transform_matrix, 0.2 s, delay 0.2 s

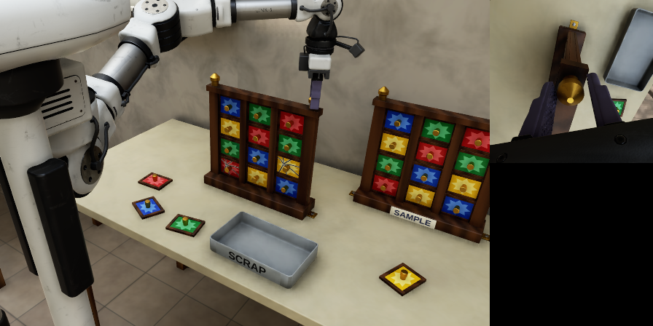R 817 -175 332, 0 0 -100, -89 -45 0, 35. Base. Camera -96 -553 697, 74 46 -49, 54 -84 2
matrix: 0.452 -0.892 0.002 0.817 -0.892 -0.452 0.000 -0.175 0.001 -0.002 -1.000 0.332; gripper: 0.035
base: 0.000 0.000 0.000

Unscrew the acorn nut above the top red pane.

matrix: -0.139 -0.990 0.002 0.817 -0.990 0.139 -0.001 -0.175 0.001 -0.002 -1.000 0.332
